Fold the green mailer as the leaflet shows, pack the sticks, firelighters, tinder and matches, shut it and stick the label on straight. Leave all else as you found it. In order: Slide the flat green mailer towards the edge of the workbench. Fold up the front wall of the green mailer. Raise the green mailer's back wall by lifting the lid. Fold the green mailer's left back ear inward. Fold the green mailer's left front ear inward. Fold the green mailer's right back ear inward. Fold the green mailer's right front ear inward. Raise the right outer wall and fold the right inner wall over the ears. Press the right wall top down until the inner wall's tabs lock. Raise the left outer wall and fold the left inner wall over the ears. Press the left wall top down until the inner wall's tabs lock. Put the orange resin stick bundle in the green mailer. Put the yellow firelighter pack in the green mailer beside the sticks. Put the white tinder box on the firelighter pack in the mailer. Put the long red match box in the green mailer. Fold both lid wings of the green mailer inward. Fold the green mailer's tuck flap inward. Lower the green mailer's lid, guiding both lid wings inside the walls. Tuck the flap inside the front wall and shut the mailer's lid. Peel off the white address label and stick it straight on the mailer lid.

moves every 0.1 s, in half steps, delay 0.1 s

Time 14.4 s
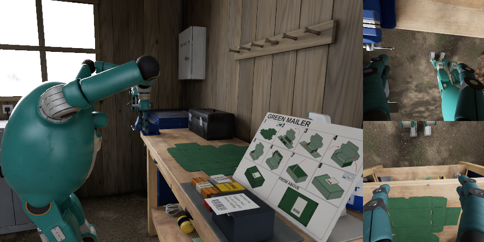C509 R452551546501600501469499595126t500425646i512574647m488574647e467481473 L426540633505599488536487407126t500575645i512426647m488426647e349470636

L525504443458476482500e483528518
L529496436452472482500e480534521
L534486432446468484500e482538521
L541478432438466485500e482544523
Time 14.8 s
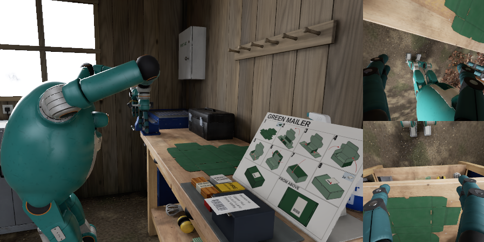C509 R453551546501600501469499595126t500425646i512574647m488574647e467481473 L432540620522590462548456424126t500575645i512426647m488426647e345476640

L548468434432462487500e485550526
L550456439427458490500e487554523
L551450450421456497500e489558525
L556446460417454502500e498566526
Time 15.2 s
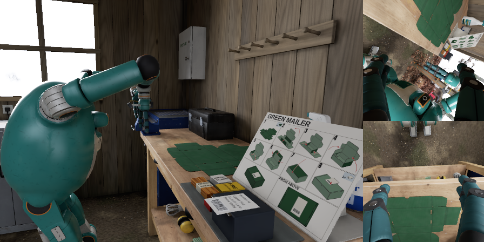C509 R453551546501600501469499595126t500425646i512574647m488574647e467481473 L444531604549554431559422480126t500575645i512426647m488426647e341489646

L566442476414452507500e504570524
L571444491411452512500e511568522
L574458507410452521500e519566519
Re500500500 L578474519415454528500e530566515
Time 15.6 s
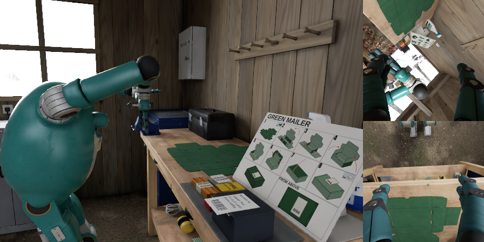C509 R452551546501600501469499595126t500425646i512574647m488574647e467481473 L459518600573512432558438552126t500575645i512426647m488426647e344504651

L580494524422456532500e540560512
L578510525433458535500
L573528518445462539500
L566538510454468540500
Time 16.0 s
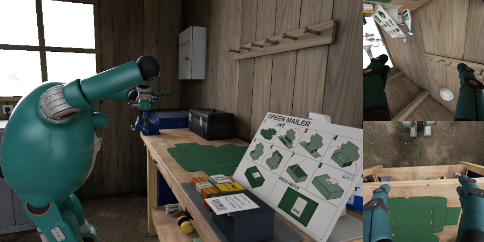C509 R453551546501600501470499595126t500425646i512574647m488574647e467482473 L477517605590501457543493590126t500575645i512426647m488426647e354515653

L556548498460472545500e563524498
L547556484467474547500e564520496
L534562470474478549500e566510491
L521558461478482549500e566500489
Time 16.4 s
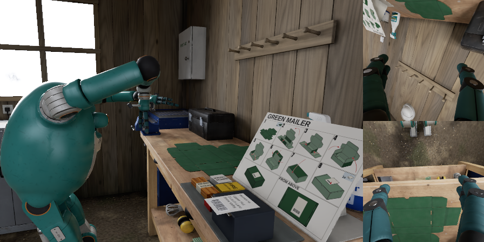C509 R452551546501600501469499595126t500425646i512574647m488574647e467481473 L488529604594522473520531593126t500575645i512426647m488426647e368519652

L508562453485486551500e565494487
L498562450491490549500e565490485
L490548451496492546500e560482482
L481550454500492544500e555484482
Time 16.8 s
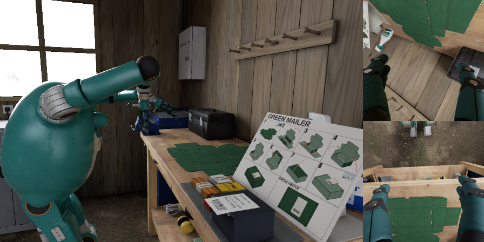C509 R453551546501600501469499595126t500425646i512574647m488574647e467481473 L490541594584549477499544590126t500575645i512426647m488426647e379518650

L474538458503494541500e551480481
L469536464504496539500e544480481
L469528470507498534500e540480481
L471520476509498528500e534480482
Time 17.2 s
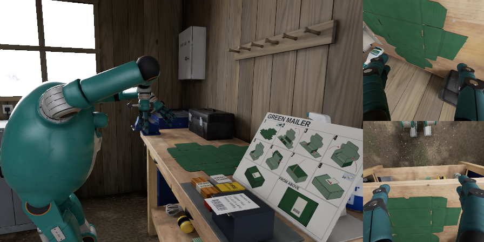C509 R453551546501600501470499595126t500425646i512574647m488574647e467481473 L483552584563576482480538590126t500575645i512426647m488426647e392513645

L472516480508498525500e530484484
L477510487508498518500e523486486
L482508491507498515500e518488490
L487504494506500511500
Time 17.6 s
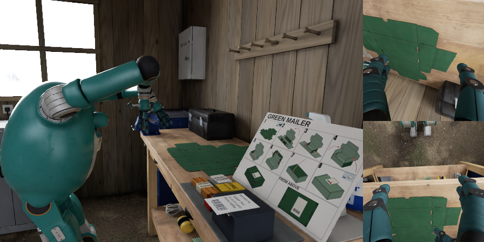C509 R453551546501600501469499595126t500425646i512574647m488574647e467481473 L477556581551585487474529592126t500575645i512426647m488426647e397511642

L492504496502500506500
hold
hold
hold
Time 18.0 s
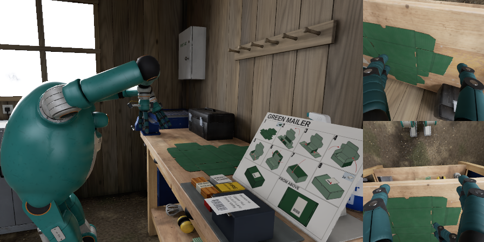C509 R452551546501600501469499595126t500425646i512574647m488574647e467482473 L475556580546588489472526592126t500575645i512426647m488426647e398509641

hold
hold
L499500503
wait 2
R508502497t500501500i500499500m500499500 L507502502t500499500i500501500m500501500
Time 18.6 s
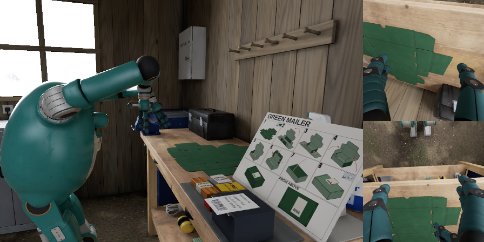C509 R452551546501600501469499595126t500425646i512574647m488574647e467482473 L475556580546588489472526592126t500575645i512426647m488426647e398509641

R543510484504500494500t500509500i500491500m500491500 L545514515501498496500t500491500i500509500m500509500
R580518469509502489500t500512500i500488500m500488500 L583528527504498492500t500488500i500512500m500512500
R599522463513502487500t500511500i500489500m500489500 L600536534503498491500t500489500i500511500m500511500
R601522462512502485500t500508499i500490499m500490499e507514439 L602536536503496491500t500492500i500511500m500511500
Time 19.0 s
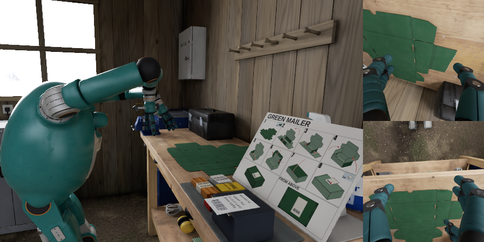C509 R468554541507600507470496595109t500436646i512562647m488562647e469485463 L490562585550586491472526592109t500564646i512437647m488437647e403514638

R598520464512502485500t500507500i500489500m500489500 L601534538503496491500t500493500i500511500m500511500
R598520466512502485500t500506500i500489500m500489500 L600530536504496488500t500494500i500511500m500511500
R599524463510502486500t500506500i500488500m500488500 L600536536504496488500t500494500i500511500m500511500
R599522463510502486500t500507500i500489500m500489500 L600534536503498489500t500494500i500511500m500511500e544522456
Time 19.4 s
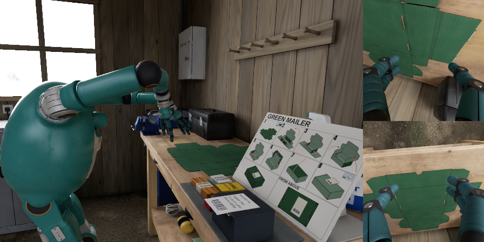C509 R490559533518597515471491595088t500444646i512549647m488549647e471490451 L513569593556582495471526592089t500556646i512450647m488450647e413520630

R600520465512502485500t500508500i500489500m500489500 L591530533503498489500t500493500i500511500m500511500
R600520465511502484500t500508500i500495500m500495500e499520465 L579524529503496491500t500492500i500510500m500510500
R598520464511502484500t500508500i500495500m500495500e498520469 L562526522504496492500t500491500i500505500m500505500
R598520464512504485500t500509500i500496500m500496500e499524473 L545528515502498493500t500491500i500503500m500503500
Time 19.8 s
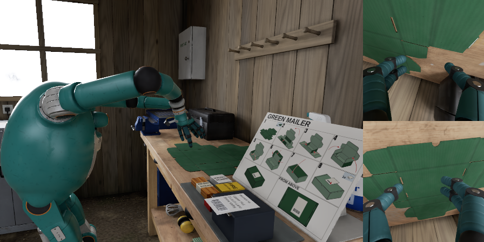C509 R512563525529593523471486595070t500453646i512540647m488540647e471495443 L530575600562579497471526592069t500547646i512461647m488461647e422524619

R599524463512504485500t500509500e503530478 L524536509t500491500
R600522465512502485500t500506499i500492499m500492499e503532482 L509534503t500500499i500504499m500504499
R600520465512502485500t500502500i500499500m500499500 L503520501t500489498i500512498m500512498
R600518465511502484500t500501500 Lt500497500i500502500m500502500
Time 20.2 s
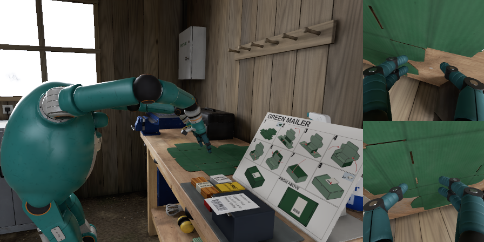C509 R535568517539587530472480594056t500461645i512534646m488534646e471502439 L533582601563578498471526592058t500540645i512466646m488466646e424528616

R596524464510502486500 Lt500486498i500507499m500507499
R594522467510502486500 Lt500502501i500494501m500494501
R585518472510502486500 L500500500t500503500
R570518475509502489500
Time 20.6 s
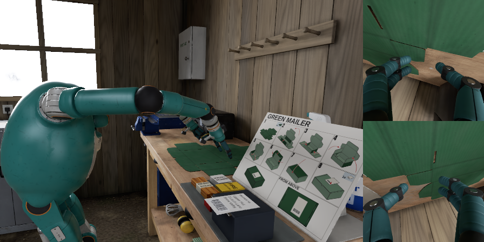C509 R554572510546581535471477593058t500461646i512536647m488536647e472509440 L533582601563578498471526592049t500533645i512467646m488467646e424528616

R553520481506502492500 Lt500503500
R538524487504502492500
R520530496e502518514
R506532498
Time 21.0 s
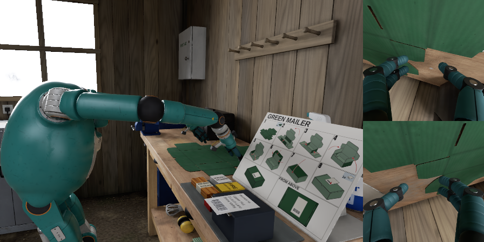C509 R565578506551577538470474592058t500462646i512537647m488537647e473518444 L533582601563578498471526592057t500538645i512463647m488463647e424528616

R500518500
hold
R500500500 L500500500
hold
R500502500 L500502500
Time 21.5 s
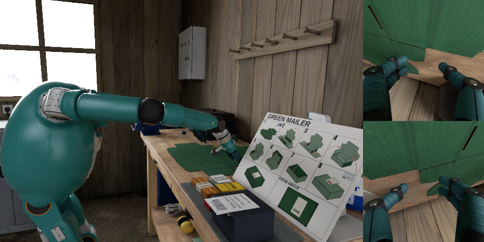C509 R565581506552577538470475592058t500462646i512537647m488537647e473519445 L533582601563578498471526592057t500538645i512463647m488463647e424528616

R501506502 L502506499
R501510502 L502510499
R503512501 L502512499
R503510501 L503510501
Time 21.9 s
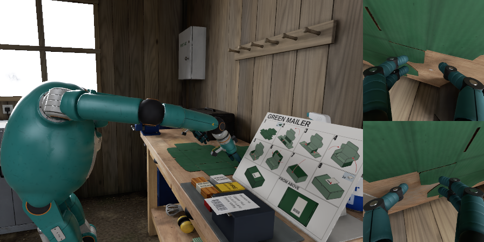C509 R565582506552577538470475592058t500462646i512537647m488537647e473520446 L534584601563578498471526592057t500538645i512463647m488463647e424529615

R501508502 L503506501
R501508502 L503506501
hold
hold
R489508499503500501500 L492506496t500502501
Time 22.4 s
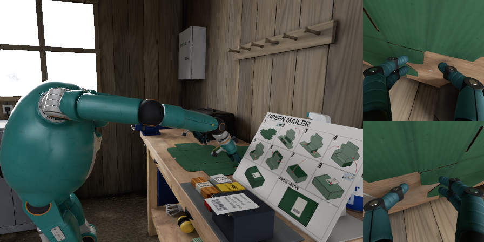C509 R565582506552577537470475592057t500462645i512537647m488537647e473520446 L534584601563578498471526592057t500537645i512463647m488463647e424529615

R478508497503498503500 L479506492
R458510488 L458508488
R442510483 L444508485
R439510480 L440508484
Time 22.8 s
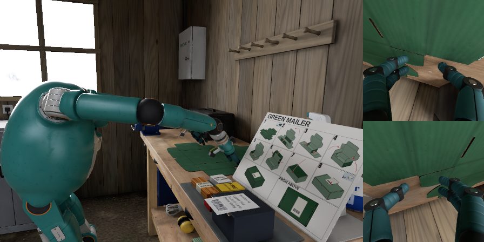C509 R559582505552576539469474592056t500464645i512537647m488537647e472517437 L528584599563577498471526592056t500537646i512463647m488463647e419529622

R443510481t500497501 L444510483t500504500
R446510482t500496501 L448510483
R446510484502500506500e485482461 L449510485
R448512481t500495500e484482463 L447510486
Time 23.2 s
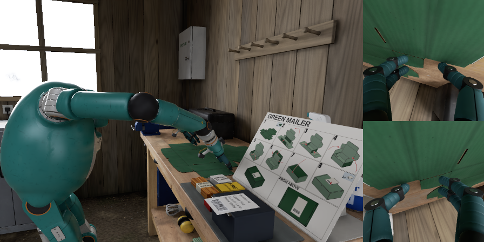C509 R548582502552576539469474592056t500464646i512537647m488537647e468512427 L516584595564577498471526592057t500537645i512463647m488463647e412530629

R446512482 L446510484497498503500t500504501
R446512482t500494500 L446510484
R450512483 L451510487
R468512487 L468510492t500505501
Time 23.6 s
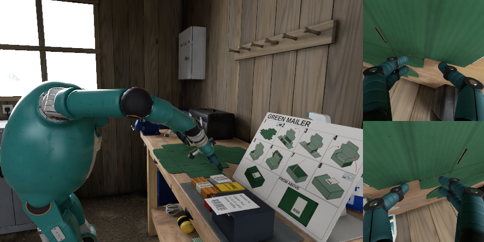C509 R538582499551576540469474591056t500463645i512537647m488537647e465510422 L507584593564577499471526592057t500537645i512463647m488463647e407530633

R485512494t500495501
R494512496
Rt500495501
R497510497t500497501i500499500m500499500 L498508501
R501498497t500504499i500496499m500496499 L503494501t500505500e503488501
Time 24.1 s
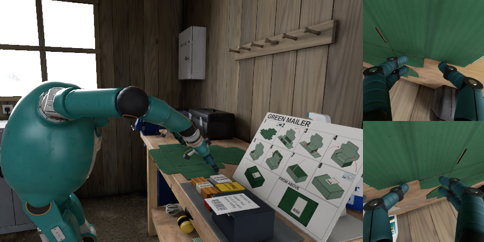C509 R535582498551576540469474591057t500463645i512537647m488537647e464510419 L503584591563577498471526592057t500538646i512463647m488463647e406530635

R504482499t500512498i500491498m500491498 L505478503
R502460499t500519496i500486497m500486497 L503458501498500501500
R490448501497498499500t500498501i500501501m500501501 L496452493499502504500t500498500
R472462503491490497500 L496464476502506512500t500496500
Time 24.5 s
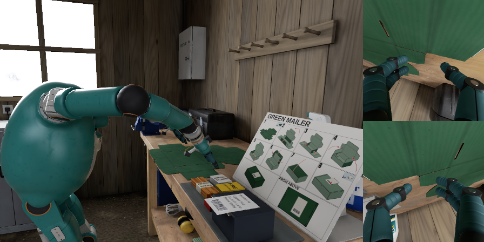C509 R535576497551577539469473591034t500476643i512527645m488527645e463506418 L504578592562578498471526592062t500542646i512463647m488463647e406524635

R459476511483480493500 L499482458502510520500
R448490515475472489500i500504500m500504500 L504498442505512528500
R435496519470464487500 L506506429507516534500
R420498524463456485500e501476508 L507510411508522544500
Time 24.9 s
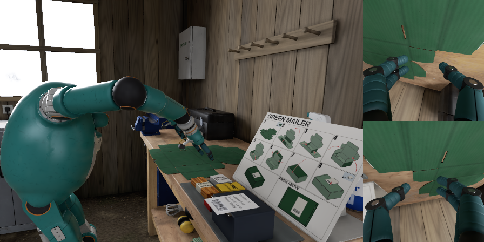C509 R527571500550579537456487589051t500465646i512533647m488533647e462502417 L503574583551586496474520594058t500539646i512463647m488463647e413521630

R408498528458450480500e504470518 L507512399510524549500
R404502529455448479500e510478524 L507510401509524547500
R404504529453446480500e515482533 L507510413509520541500
R406512529454446482500 L506520435507516534500
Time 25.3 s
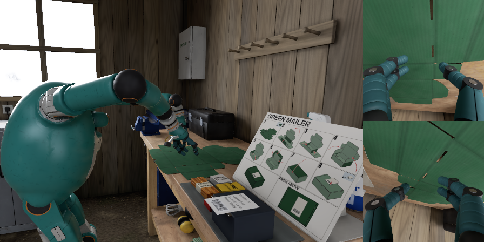C509 R505571506550582529425524561053t500465646i512534646m488534646e464497422 L504577560514599496488506599058t500538646i512463647m488463647e434518598

R409510530456444481500 L506520454505510522500
R409520530455444483500 L501538479502504512500
R411520529456444483500 L501540496
R411522531456444483500 L501532504
